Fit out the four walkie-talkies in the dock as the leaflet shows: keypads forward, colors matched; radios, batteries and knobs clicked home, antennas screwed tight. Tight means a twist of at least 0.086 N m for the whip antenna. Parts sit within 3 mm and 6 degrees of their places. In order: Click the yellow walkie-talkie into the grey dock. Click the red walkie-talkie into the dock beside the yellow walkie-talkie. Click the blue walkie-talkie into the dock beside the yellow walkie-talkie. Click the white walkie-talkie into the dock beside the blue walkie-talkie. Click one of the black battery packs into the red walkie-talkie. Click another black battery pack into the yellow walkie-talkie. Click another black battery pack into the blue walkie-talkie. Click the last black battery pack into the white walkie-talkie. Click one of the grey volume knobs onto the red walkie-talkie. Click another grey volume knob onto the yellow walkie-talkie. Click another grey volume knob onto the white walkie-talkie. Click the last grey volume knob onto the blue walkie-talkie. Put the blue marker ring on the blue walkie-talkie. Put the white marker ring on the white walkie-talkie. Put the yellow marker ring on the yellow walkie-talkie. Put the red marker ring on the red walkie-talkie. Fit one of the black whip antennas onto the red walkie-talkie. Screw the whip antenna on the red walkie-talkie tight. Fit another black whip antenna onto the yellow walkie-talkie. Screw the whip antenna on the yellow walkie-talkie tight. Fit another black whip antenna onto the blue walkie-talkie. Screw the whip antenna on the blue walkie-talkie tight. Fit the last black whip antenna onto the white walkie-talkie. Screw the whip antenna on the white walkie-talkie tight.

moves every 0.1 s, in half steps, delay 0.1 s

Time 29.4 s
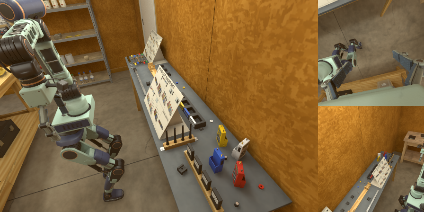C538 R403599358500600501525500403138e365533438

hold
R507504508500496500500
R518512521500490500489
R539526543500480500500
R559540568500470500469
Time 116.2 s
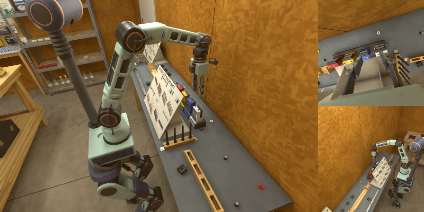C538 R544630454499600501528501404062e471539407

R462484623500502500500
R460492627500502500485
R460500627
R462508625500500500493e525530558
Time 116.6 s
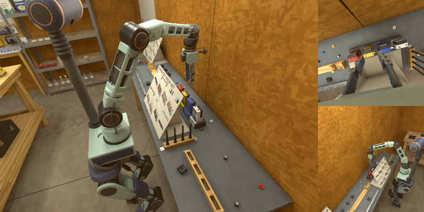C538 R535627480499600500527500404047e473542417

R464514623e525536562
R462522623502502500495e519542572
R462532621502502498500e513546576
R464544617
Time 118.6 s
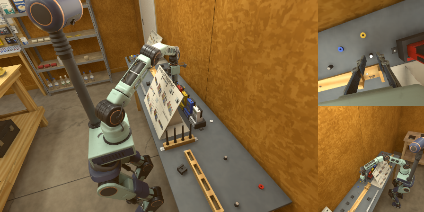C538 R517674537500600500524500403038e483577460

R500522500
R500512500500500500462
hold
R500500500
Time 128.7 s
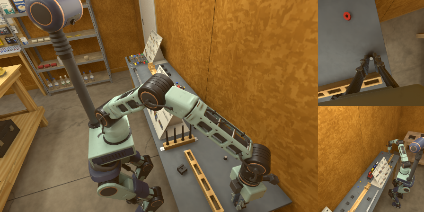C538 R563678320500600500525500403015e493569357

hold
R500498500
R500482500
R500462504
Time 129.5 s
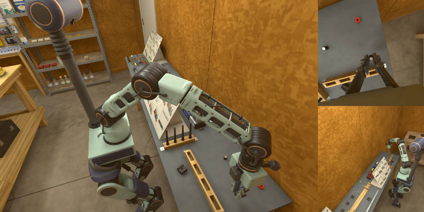C538 R562663326501600500525500403015e489561362

R478448612
R476458620
R476468620
R476472622502498502500
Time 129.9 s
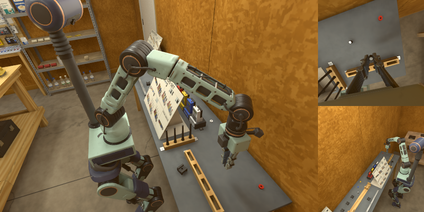C538 R557652351501600500525499403015e480548375

R476476624
R476478624
R476480624e469478536
R476480622
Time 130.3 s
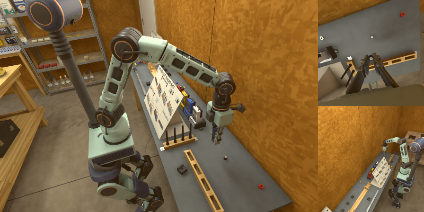C538 R551647378500600500526500403015e472540387

R476480620502498502500
R476482624
R476484626
R476484626
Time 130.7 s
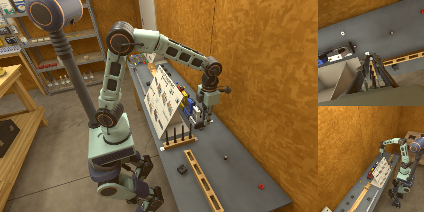C538 R546642404500600500527500404015e466537394

R476484624
R476486626
R476488624502498500500
R476490626
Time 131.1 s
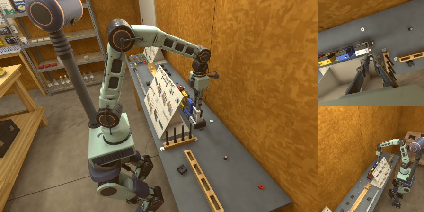C538 R540639432500600500527500404015e464536401

R476494624
R476498624
R476506624502498500500
R478512616
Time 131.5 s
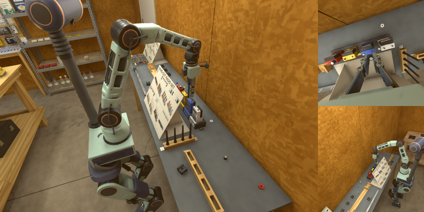C538 R535638459499600500528500404015e467538409

R483516588
R489514556
R496508524
R500502508
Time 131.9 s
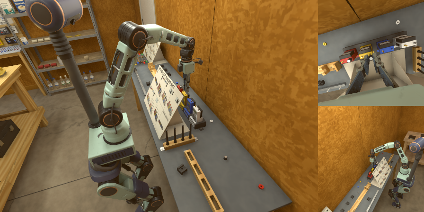C538 R531641476499600500528500404015e472541417

hold
R500500498
hold
hold
R500508498498500500500
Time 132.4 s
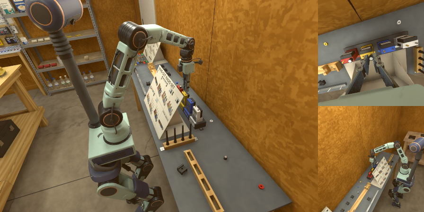C538 R531641476499600501528501404015e472541417

R500516498
R500518500498500500500
R500516500
R500516500
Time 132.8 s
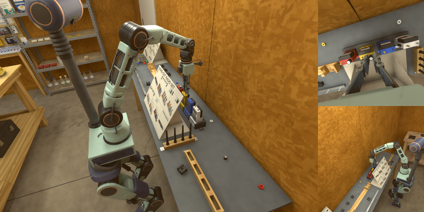C538 R531644476499600499528500404015e473542418

R500516500
R498516500
R500516500
R500516500
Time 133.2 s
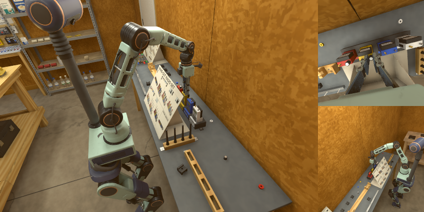C538 R531647476499600499528499404015e474543418

R500520500
R500526500
R500528498
hold
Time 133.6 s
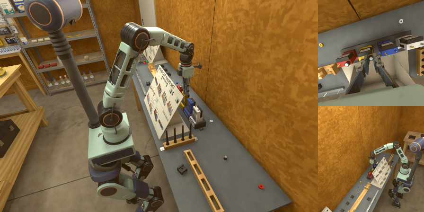C538 R531648476500600500528500404015e474543419

hold
hold
hold
R500508498
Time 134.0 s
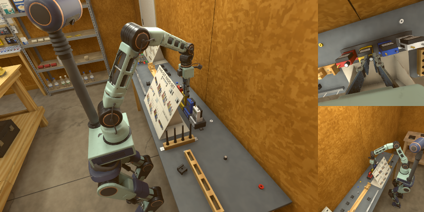C538 R531649476500600500528500404014e475543419

R500498498
R500494498
hold
hold
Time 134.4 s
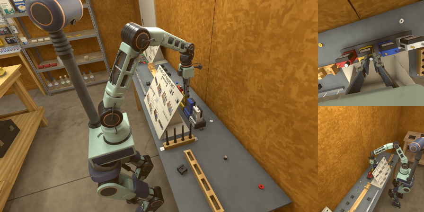C538 R531649476499600500528500404014e474543418

R500494498500500500511
hold
hold
hold
R500494502
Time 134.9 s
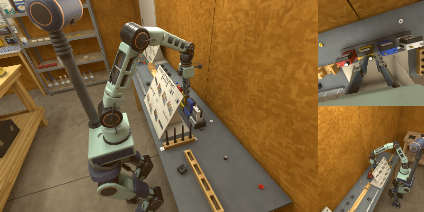C538 R531648475500600500528500404025e474543418

R500478500
R500456498
R502438496
R510436476498506500500
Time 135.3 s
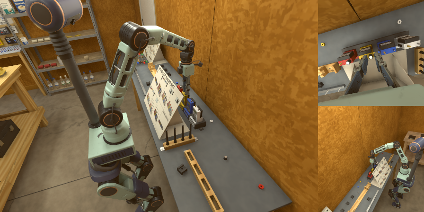C538 R531643475499600500528500404026e473542418

R521446444498514500500
R533464412500520502500e487486460
R540480391502524500500
R544494385500526500503
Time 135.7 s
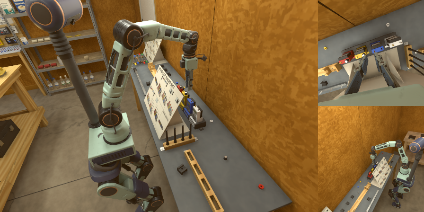C538 R536631464499600499520499402026e469539412

R542502383498528500500
R544510383498528500503
R544516383500526500500
R542522385500526500500
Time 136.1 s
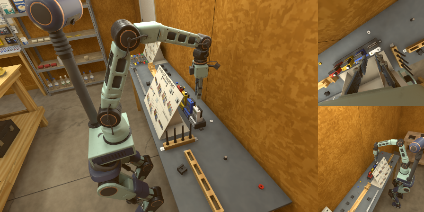C538 R545631439499600500499500400031e468537405

R542528385498526500500
R540532389498526500504
R542538387500526498500
R542546389500526498500
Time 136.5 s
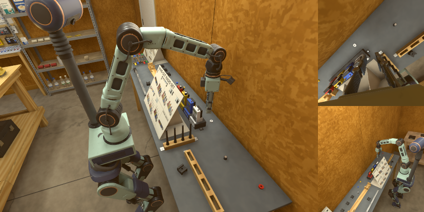C538 R554637415499600500480500402035e473539399

R538552395498524498500
R539560399498524500500
R537570403500522498500
R533580416500520498500e547540461
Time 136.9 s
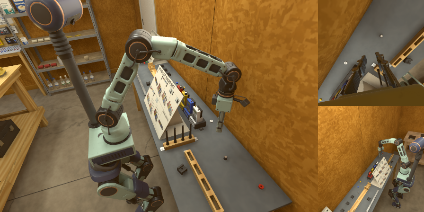C538 R563649391499600500462500408035e482545393

R527588428498518498500
R521582444498512498500
R512560468498506498500
R506532486500504498500
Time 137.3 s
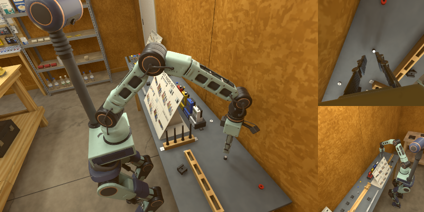C538 R569667375499600500450500413035e493555385

R502514496
hold
hold
hold
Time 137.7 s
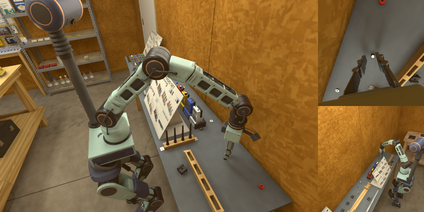C538 R570671373500600501449500414035e495557384

hold
R492510500
R486522498498498500500
R488530498
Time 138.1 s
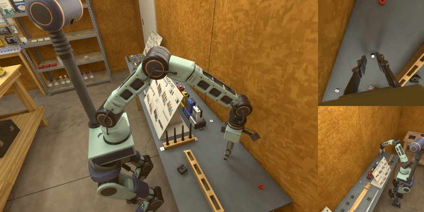C538 R570672373500600500449500414035e494557384

R496530500
R498522500
R500512500500500500465
hold
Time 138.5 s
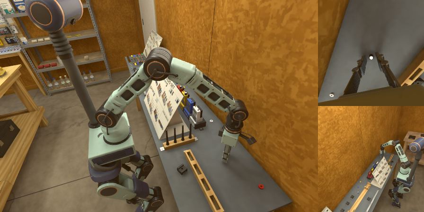C538 R568678373500600500449499414035e496558384

hold
R500500500
hold
hold
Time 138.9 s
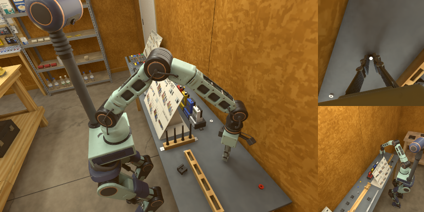C538 R568678373500600499449499414015e496558384

R500498500
R500484500
R498466502
R494440512
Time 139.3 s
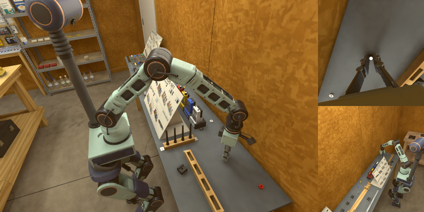C538 R568676373500600499449499414015e494557385

R490422528
R481418554
R469428576
R463438591502498502500
